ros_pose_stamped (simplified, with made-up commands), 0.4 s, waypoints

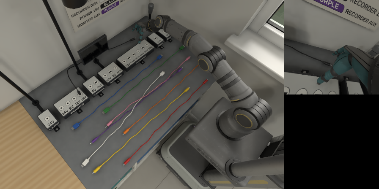R 751 -36 871, 17 38 -91, 94 -34 3, 59, tips 14 -10 104, 13 88 104, 5 36 63. Base. Camera 205 499 1655, 29 -34 -90, -70 -72 5
pose: {position: {x: 0.7513, y: -0.0364, z: 0.8706}, orientation: {x: -0.798, y: -0.565, z: -0.180, w: 0.108}}
gripper: {position: 0.0592}
thumb: {thumb_x: 0.0141, thumb_y: -0.0097, thumb_z: 0.1036}
index: {index_x: 0.0128, index_y: 0.0880, index_z: 0.1042}
middle: {middle_x: 0.0052, middle_y: 0.0362, middle_z: 0.0634}
base: {forward: 0.0000, left: 0.0000, turn_left: 0.000}

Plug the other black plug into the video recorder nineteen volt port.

pose: {position: {x: 0.7610, y: -0.0388, z: 0.8650}, orientation: {x: -0.796, y: -0.534, z: -0.245, w: 0.145}}
gripper: {position: 0.0327}
thumb: {thumb_x: 0.0130, thumb_y: 0.0093, thumb_z: 0.1046}
index: {index_x: 0.0128, index_y: 0.0679, index_z: 0.1054}
middle: {middle_x: 0.0051, middle_y: 0.0360, middle_z: 0.0628}
base: {forward: 0.0000, left: -0.0001, turn_left: 0.000}
